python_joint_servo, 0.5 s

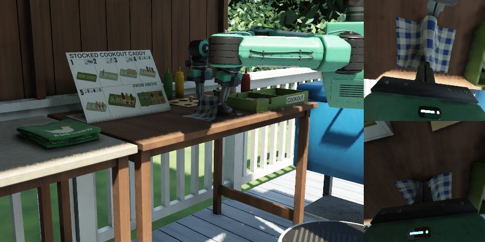R joints 96 12 -99 75 -80 84 -91, 650 5 870, -3 1 -100, -45 -89 0, 2. L joints 93 34 -93 118 -105 78 -121, 531 65 874, 27 -13 -95, -45 -89 0, 3. Torso joints 518. Base. Camera 83 1649 1142, 36 -91 -21, -93 -37 0
right.servo_j([1.676, 0.212, -1.729, 1.312, -1.403, 1.468, -1.588])
right.gripper.move(0.002)
left.servo_j([1.615, 0.595, -1.630, 2.065, -1.826, 1.363, -2.109])
left.gripper.move(0.003)
torso.move(0.518)
base.move(0.000, 0.000, 0.000)

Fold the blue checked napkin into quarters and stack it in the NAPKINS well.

right.servo_j([1.752, 0.210, -1.678, 1.296, -1.349, 1.555, -1.595])
right.gripper.move(0.000)
left.servo_j([1.704, 0.594, -1.552, 2.054, -1.697, 1.438, -2.135])
left.gripper.move(0.002)
